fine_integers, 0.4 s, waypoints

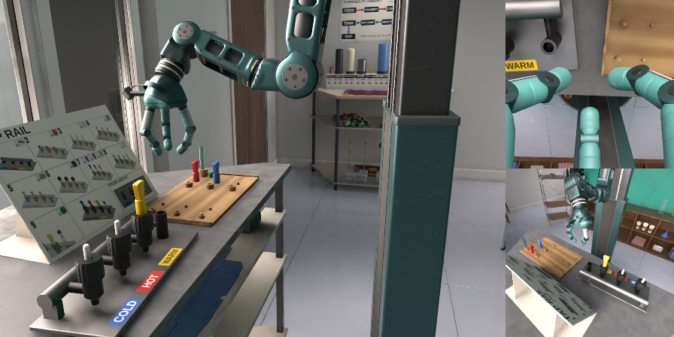R 412 15 204, 2 -1 -100, -57 -82 0, 38, tips 0 -27 153, 23 14 152, -24 14 152. Base. Camera 43 930 439, 18 -94 -29, -98 -18 -3
41192,1515,20424,29952,-9350,271,3793,0,-2730,15271,2342,1352,15243,-2377,1372,15229,0,0,0

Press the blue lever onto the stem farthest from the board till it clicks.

40598,-13375,19288,29803,-9611,101,3820,0,-2755,15279,2392,1339,15254,-2403,1345,15237,-3,0,-1
